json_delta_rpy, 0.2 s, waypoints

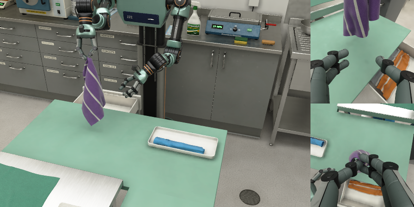R 747 -56 1225, 46 16 -87, 28 -96 -3, 0, tips 0 -7 144, 12 3 147, -12 1 145. L 640 80 1005, 56 -61 -56, -74 -67 0, 51, tips 0 35 146, 12 -34 147, -12 -34 147. Base. Camera 1994 646 1884, -80 -24 -55, -29 96 1

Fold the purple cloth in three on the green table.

{"right": {"position": {"x": -8.4, "y": -0.6, "z": -0.8}, "rotation": {"roll": -1.5, "pitch": 3.6, "yaw": 0.0}, "thumb": {"thumb_x": 0.0, "thumb_y": 23.5, "thumb_z": -14.2}, "index": {"index_x": 0.0, "index_y": -20.5, "index_z": -11.9}, "middle": {"middle_x": 0.0, "middle_y": -15.9, "middle_z": -8.7}}, "left": {"position": {"x": -2.9, "y": 1.8, "z": -1.2}, "rotation": {"roll": 0.0, "pitch": 0.1, "yaw": -0.5}, "thumb": {"thumb_x": 0.0, "thumb_y": 0.1, "thumb_z": 0.0}, "index": {"index_x": 0.0, "index_y": -0.1, "index_z": -0.1}, "middle": {"middle_x": 0.0, "middle_y": -0.1, "middle_z": -0.1}}, "base": {"forward": 0.1, "left": 0.1, "turn_left": 0.0}}
